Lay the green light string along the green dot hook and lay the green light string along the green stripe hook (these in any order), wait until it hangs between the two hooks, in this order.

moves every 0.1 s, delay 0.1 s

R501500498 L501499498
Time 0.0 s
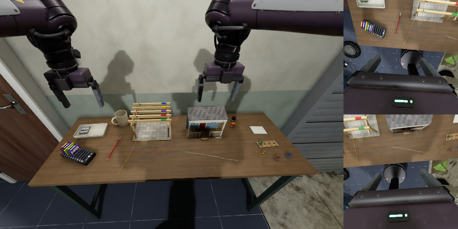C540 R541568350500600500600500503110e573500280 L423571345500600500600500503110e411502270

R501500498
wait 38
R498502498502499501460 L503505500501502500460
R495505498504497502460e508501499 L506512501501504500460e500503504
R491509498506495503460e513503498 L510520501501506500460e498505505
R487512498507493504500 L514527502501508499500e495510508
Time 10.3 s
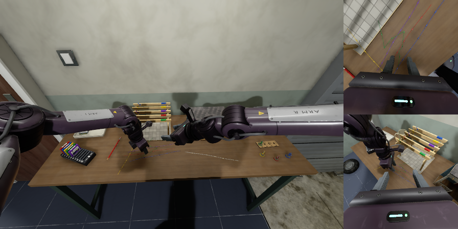C540 R498608346440561551564500577067e605535285 L463658359513599511564501423035e415551298

hold
hold
hold
hold
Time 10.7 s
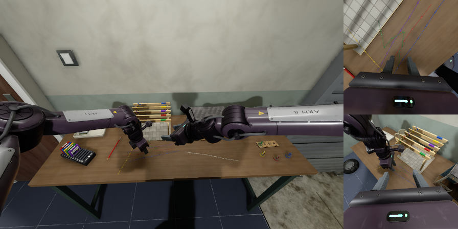C540 R498608346440561551564500577067e605535285 L463658359513599511564501423035e415551298

hold
hold
hold
hold
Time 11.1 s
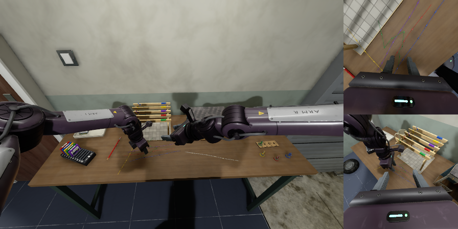C540 R498608346440561551564500577067e605535285 L463658359513599511564501423035e415551298

hold
hold
hold
hold
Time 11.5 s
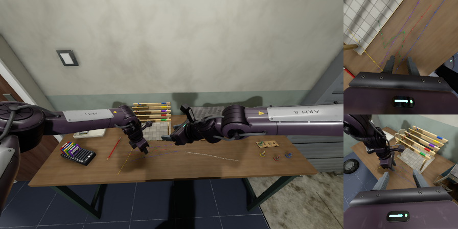C540 R498608346440561551564500577067e605535285 L463658359513599511564500423035e415551298

hold
hold
hold
hold
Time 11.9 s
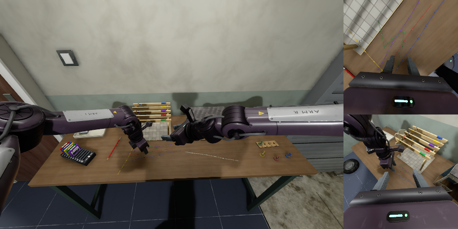C540 R498608346440561551564500577067e605535285 L463658359513599511564501423035e415551298

hold
L500509499500502499497
L499519500500504499500
L499520500500504500500
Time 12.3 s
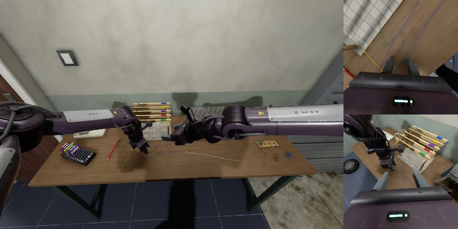C540 R498608346440561551564500577067e605535285 L463659359513598511563500423035e415552298

L500516499500503500500
L500513499
L500510499500500500497
hold
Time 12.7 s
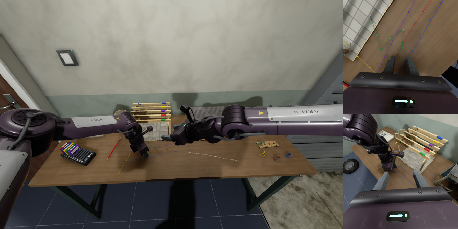C540 R498608346440561551564500577067e605535285 L463668359514598510560500420032e418557299

L499501498501500500497
hold
L499500499500500500497
hold
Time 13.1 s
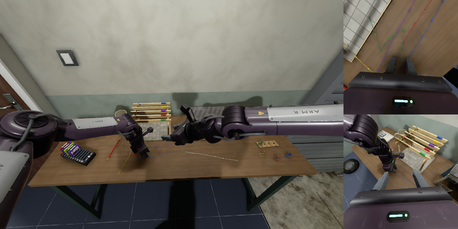C540 R498608346440561551564500577067e605535286 L463669359514598511560500420026e418558299

L500500499500500500497
hold
L500500499500500500497
hold
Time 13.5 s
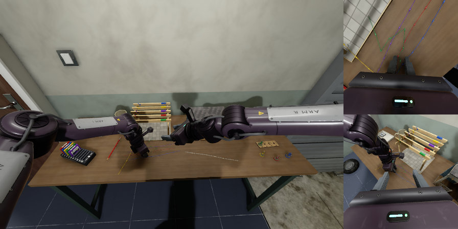C540 R498608347440561551564500577067e605535286 L463669359514598510560500420020e418558299

L499500498500500500497
hold
L500500499500500500497
hold
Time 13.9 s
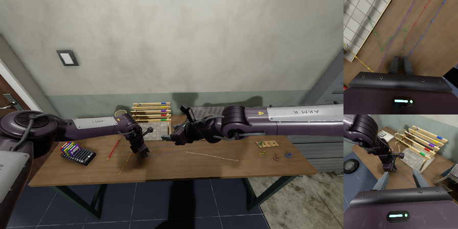C540 R498608347440561551564500577067e605535286 L463669359514598510560500420014e418558299

L500500499500500500497
hold
L500500499500500500497
hold
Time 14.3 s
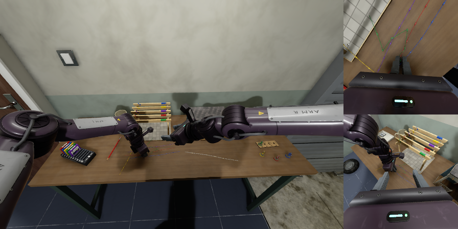C540 R498608347440561551564500577067e605535286 L463669359514599510560500420007e418558299

hold
hold
hold
hold
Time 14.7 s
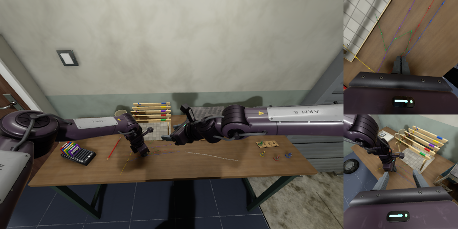C540 R498608347440561551564500577067e605535286 L463669359514599510560500420002e418558299

L502492501
L505483502
R499500498 L505474503500501500500
R498500498 L503468503500503500500
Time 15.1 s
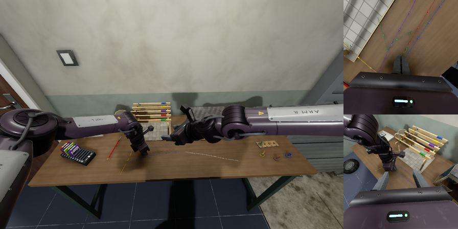C540 R498608346440562551564500577067e605535285 L464666360514599510560500420002e418556299

R497501498 L501462502500504500500
R497502499 L500459502500505500500
R496502499 L500457502500505500500
R496502499 L500457502500505500500
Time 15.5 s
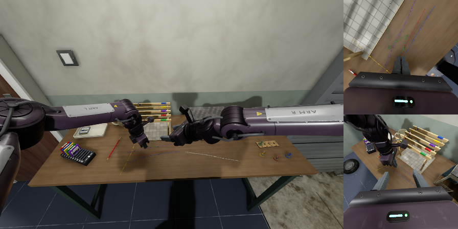C540 R497609346440561551564500577067e604536286 L465650361514599509555500416002e416548298

R495503498 L499457502500506500500
R493505499 L499457501500508500500e504476496
R488509499 L498456498500512500500e504474494
R484513499 L496456496500515500500e503476493
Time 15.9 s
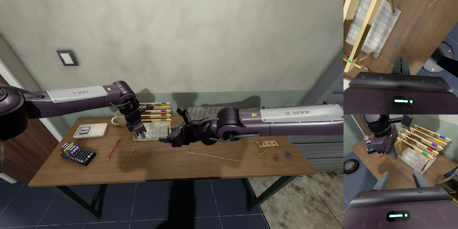C540 R494610346439561551564500577067e602536288 L465631363515598508547500412002e415537296

R480515499 L495459494500516500500e503478493
R478516499 L494462493499517500500e505479494
R479517498 L494465493499517500500e506481494
R481515499 L495468493500516500500e507483494
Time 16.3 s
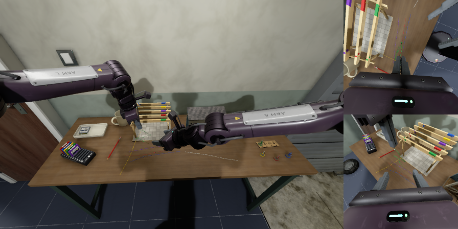C540 R486617347440562551564500577067e594539295 L463612361517598504524500403002e415526292

R485511499 L497476494500513500500
R490507499 L498484496500508500500
R496503499 L499492497500504500500
hold
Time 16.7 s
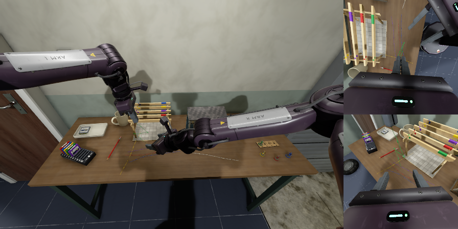C539 R480621349439562550563500578067e589541304 L462600361518598501506500400002e419518290

hold
hold
hold
hold
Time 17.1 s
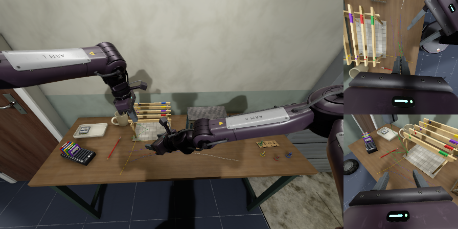C539 R480621349439561550563500578067e589541304 L462600361518598501505500400002e418518290

R501499499 L501500499
hold
L501500498
hold
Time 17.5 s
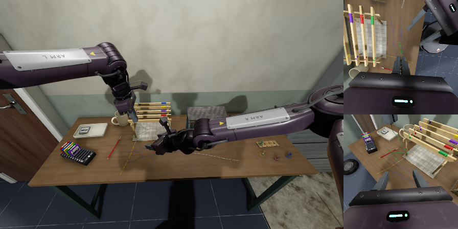C539 R480621349439561550563500578067e589541304 L462600361518598501505500400002e419518290

hold
hold
hold
hold
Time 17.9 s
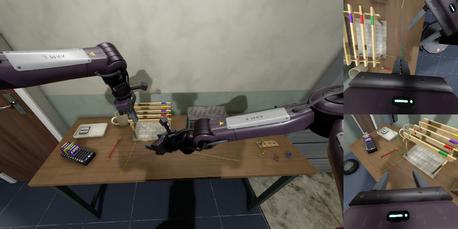C539 R480621349439561550563500578067e589541304 L462600361518598501505500400002e419518290

hold
hold
hold
hold
